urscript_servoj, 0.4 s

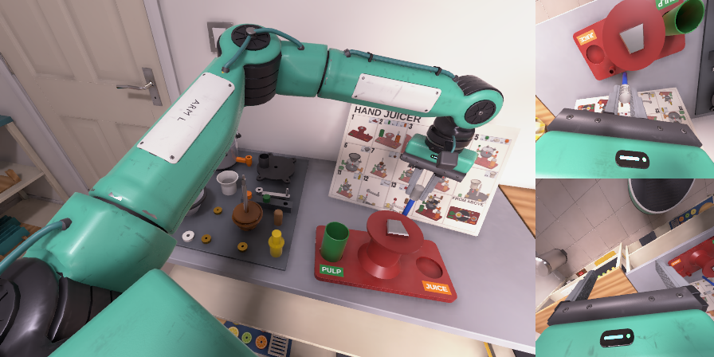R joints 7 117 24 121 -50 100 -141, 361 -390 381, 0 0 -100, 0 100 0, 110. L joints 110 13 -108 79 111 -81 56, 641 11 193, 0 1 -100, 9 100 1, 19. Torso joints 545. Base. Head 36 40. Camera 123 48 566, 62 45 -64, 59 -81 0
servoj([0.1257, 2.0393, 0.4161, 2.1130, -0.8803, 1.7443, -2.4661]) # right
rq_move(0) # right
servoj([1.9152, 0.2302, -1.8877, 1.3770, 1.9407, -1.4209, 0.9787]) # left
rq_move(212) # left
set_torso([0.545])
set_base([0.000, 0.000, 0.0000])
set_head([0.6303, 0.6978])

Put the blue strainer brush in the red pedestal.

servoj([0.1252, 2.0416, 0.4181, 2.1131, -0.8773, 1.7433, -2.4649]) # right
servoj([1.8656, 0.1278, -1.8867, 1.2741, 1.9258, -1.4025, 0.9873]) # left
rq_move(231) # left
set_head([0.6287, 0.6985])
